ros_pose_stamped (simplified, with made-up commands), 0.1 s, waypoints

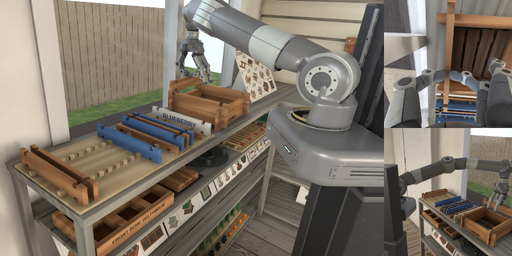R 339 -673 171, 0 0 -100, -81 59 -1, 5, tips 0 -16 158, 30 99 175, 0 13 160, -30 98 175. Base. Camera 434 618 448, -9 -92 -39, -100 7 6
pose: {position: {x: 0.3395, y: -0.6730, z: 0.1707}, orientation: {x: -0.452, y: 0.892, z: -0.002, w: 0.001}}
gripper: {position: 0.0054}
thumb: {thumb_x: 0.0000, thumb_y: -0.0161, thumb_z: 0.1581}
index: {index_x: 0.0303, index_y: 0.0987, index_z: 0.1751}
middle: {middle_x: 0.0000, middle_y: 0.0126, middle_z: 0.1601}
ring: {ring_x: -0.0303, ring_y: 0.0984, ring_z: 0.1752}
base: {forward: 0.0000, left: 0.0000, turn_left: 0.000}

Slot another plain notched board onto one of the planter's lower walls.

pose: {position: {x: 0.3391, y: -0.6721, z: 0.1656}, orientation: {x: -0.456, y: 0.890, z: -0.003, w: 0.001}}
gripper: {position: 0.0000}
thumb: {thumb_x: 0.0000, thumb_y: -0.0101, thumb_z: 0.1547}
index: {index_x: 0.0303, index_y: 0.0990, index_z: 0.1750}
middle: {middle_x: 0.0000, middle_y: 0.0033, middle_z: 0.1551}
ring: {ring_x: -0.0303, ring_y: 0.0981, ring_z: 0.1754}
